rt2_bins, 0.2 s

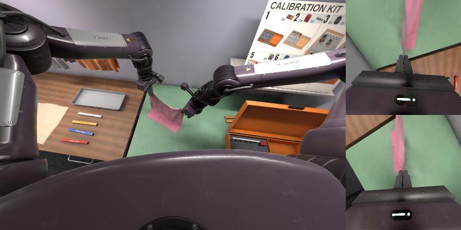R 413 -93 191, 24 34 -91, 78 -62 -3, 2. L 551 77 188, -4 -2 -100, -79 62 3, 2. Base. Head -6 62. Camera 121 -8 713, 47 -5 -88, -10 -99 0

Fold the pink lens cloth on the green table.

0 134 126 122 127 128 129 255 133 125 122 128 128 128 254 128 128 128 128 128
